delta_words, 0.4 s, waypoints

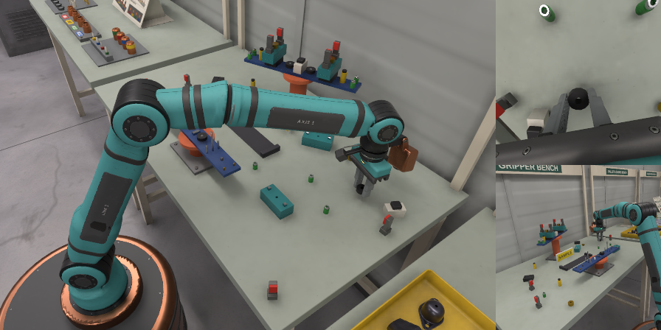R 316 749 727, 0 100 0, -37 0 93, 30. Base. Camera 787, 0 67 74, 100 0 0

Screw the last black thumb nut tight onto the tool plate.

R left 90 up 65 away 40 ccw 34 close 28 B500499500
